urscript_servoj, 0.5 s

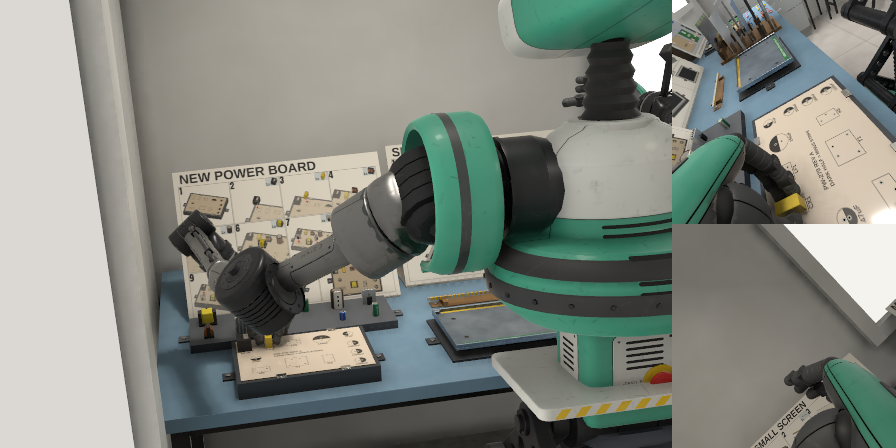R joints 19 16 5 133 33 -55 80, 528 -167 1207, 56 82 -5, 82 -56 11, 96, tips 15 -12 123, 21 106 124, 4 106 125, -13 107 122, -28 104 102. L joints 39 48 -16 60 86 -102 -90, 455 413 847, -14 -3 -99, -8 100 -1, 13, tips 14 -31 124, 24 -58 127, 7 -60 125, -11 -43 56, -22 -42 51. Torso joints 276. Base. Camera -989 482 1505, 94 -13 -31, -16 -99 -6
servoj([0.3349, 0.2878, 0.0911, 2.3290, 0.5827, -0.9555, 1.3914]) # right
rq_move(0) # right
set_thumb([0.015, -0.012, 0.123]) # right
set_index([0.021, 0.106, 0.124]) # right
set_middle([0.004, 0.106, 0.125]) # right
set_ring([-0.013, 0.107, 0.122]) # right
set_little([-0.028, 0.104, 0.102]) # right
servoj([0.6801, 0.8423, -0.2863, 1.0512, 1.5065, -1.7872, -1.5637]) # left
rq_move(221) # left
set_thumb([0.014, -0.031, 0.124]) # left
set_index([0.024, -0.058, 0.127]) # left
set_middle([0.007, -0.060, 0.125]) # left
set_ring([-0.011, -0.043, 0.056]) # left
set_little([-0.022, -0.042, 0.051]) # left
set_torso([0.276])
set_base([0.000, 0.000, 0.0000])

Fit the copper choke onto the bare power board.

servoj([0.6642, 0.8631, -0.2566, 1.0964, 1.5252, -1.7833, -1.4963]) # left
rq_move(204) # left
set_thumb([0.015, -0.030, 0.124]) # left
set_index([0.023, -0.065, 0.125]) # left
set_middle([0.007, -0.063, 0.125]) # left
set_ring([-0.010, -0.041, 0.063]) # left
set_little([-0.021, -0.039, 0.057]) # left
set_base([0.000, 0.000, -0.0005])
